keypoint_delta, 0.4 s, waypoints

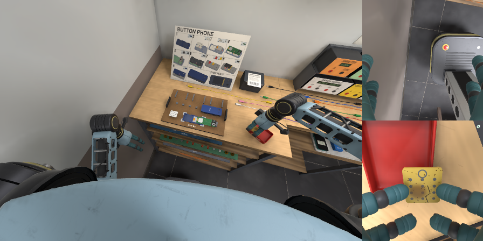R 368 556 278, -6 100 7, -76 0 -65, 26, tips 19 -21 109, 19 21 109, -19 15 106, -19 -15 107. L -263 587 203, 0 100 0, 99 0 -12, 112, tips 19 66 131, 19 -66 131, -19 -66 131, -19 66 131. Base. Camera 1441, 0 86 50, 100 0 0

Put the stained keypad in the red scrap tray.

R538513491490500490510500513t500504498i500495497m500501500r500500500 L500500500 B500500500
